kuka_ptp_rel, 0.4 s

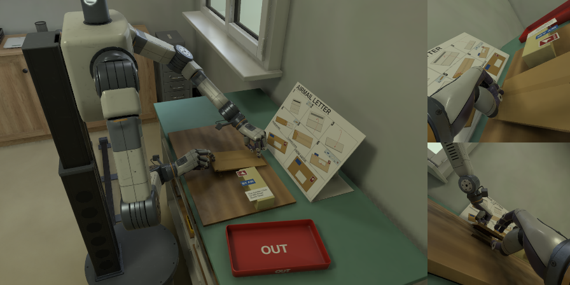R joints -1 35 -77 101 85 79 -65, 358 -104 52, 87 3 -50, 50 2 87, 27, tips 15 27 124, 24 68 125, 6 68 125, -10 40 66, -21 39 59. L joints 59 16 -100 69 22 -1 45, 579 -96 31, 21 -37 -91, -45 78 -43, 0, tips 21 -44 80, 17 -48 125, 7 -44 74, -10 -40 66, -23 -38 59. Torso joints 792. Base. Camera 58 -1005 854, 27 76 -60, 95 -32 2

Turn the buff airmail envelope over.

R: PTP_REL {A1 1.54, A2 -0.78, A3 1.19, A4 -1.47, A5 1.29, A6 -1.80, A7 0.57}
R: GRIP(28.7)
R: SET_thumb({thumb_x 0.1, thumb_y -3.1, thumb_z 0.1})
R: SET_index({index_x 0.0, index_y 1.7, index_z 1.0})
R: SET_middle({middle_x 0.0, middle_y 1.3, middle_z 0.0})
